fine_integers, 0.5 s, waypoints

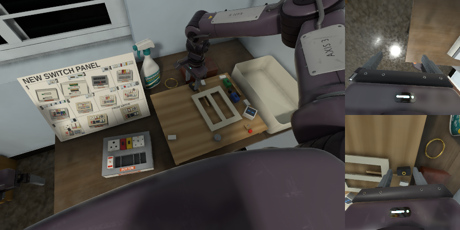R 568 -286 108, 0 1 -100, 97 23 0, 57. L 332 421 127, 0 0 -100, 0 -100 0, 110. Base. Head -20 60. Camera 118 -22 696, 47 -17 -87, -34 -94 0
56815,-28628,10843,-19439,-24613,-40,5680,33241,42082,12719,31401,-1,-21,11000,0,0,0,-3483,10488

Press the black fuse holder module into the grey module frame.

57429,-30058,10377,-19392,-24733,-37,5680,33226,42097,12674,31409,-2,-33,11000,6,3,0,-3474,10487
